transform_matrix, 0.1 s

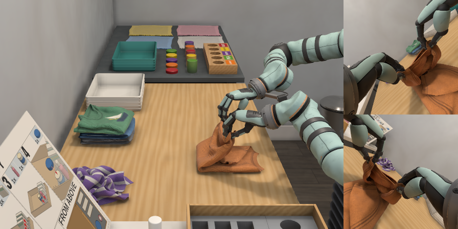R 548 -54 110, 41 23 -88, 86 20 46, 0, tips 12 42 100, 18 47 104, 4 48 104. L 547 54 110, 41 -23 -88, -87 20 -46, 0, tips 10 -40 101, 18 -45 105, 4 -49 106. Base. Camera 709 1187 662, 0 -92 -40, -100 0 0
right matrix: -0.284 0.865 0.413 0.548 0.951 0.201 0.235 -0.054 0.120 0.460 -0.880 0.110; gripper: 0.000; thumb: 0.012 0.042 0.100; index: 0.018 0.047 0.104; middle: 0.004 0.048 0.104
left matrix: -0.280 -0.868 0.411 0.547 -0.952 0.197 -0.233 0.054 0.121 -0.456 -0.881 0.110; gripper: 0.000; thumb: 0.010 -0.040 0.101; index: 0.018 -0.045 0.105; middle: 0.004 -0.049 0.106
base: 0.000 0.000 0.000

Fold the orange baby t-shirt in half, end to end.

right matrix: -0.288 0.850 0.442 0.533 0.950 0.196 0.242 -0.054 0.119 0.490 -0.864 0.096; thumb: 0.017 0.062 0.087; index: 0.016 0.029 0.094; middle: 0.004 0.038 0.099
left matrix: -0.289 -0.847 0.447 0.533 -0.950 0.197 -0.242 0.054 0.117 -0.494 -0.861 0.096; thumb: 0.017 -0.064 0.086; index: 0.016 -0.025 0.094; middle: 0.004 -0.036 0.099
